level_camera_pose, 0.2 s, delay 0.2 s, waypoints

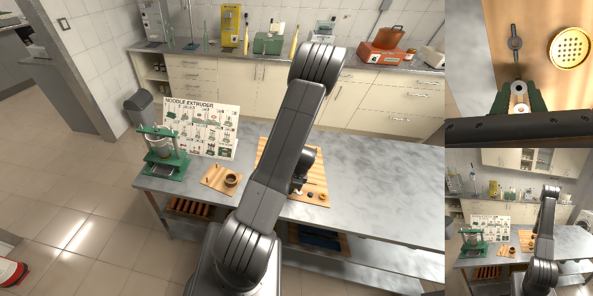R 314 733 462, 0 100 0, 25 0 97, 27. Base. Head 13 45. Camera 762, 0 71 71, 100 0 0
R579683366500600500525500597027 B500500500 E500500

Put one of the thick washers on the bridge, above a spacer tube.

R570669368500600500526500597023 E498500
